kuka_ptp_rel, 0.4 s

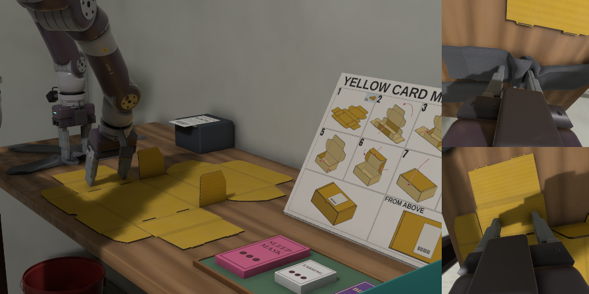R joints -37 74 26 41 42 30 -89, 462 205 20, 0 42 -91, 100 0 0, 69. L joints 29 71 15 63 0 31 -117, 483 422 22, 0 0 -100, -100 -3 0, 46. Torso joints 808. Base. Camera -161 -1139 475, 55 79 -26, 82 -57 -1

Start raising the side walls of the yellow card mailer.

R: PTP_REL {A1 2.13, A2 -13.34, A3 5.22, A4 9.94, A5 -2.69, A6 -0.07, A7 -0.69}
L: PTP_REL {A1 -0.03, A2 -5.54, A3 0.66, A4 4.05, A5 -0.15, A6 0.64, A7 0.17}
L: GRIP(50.1)
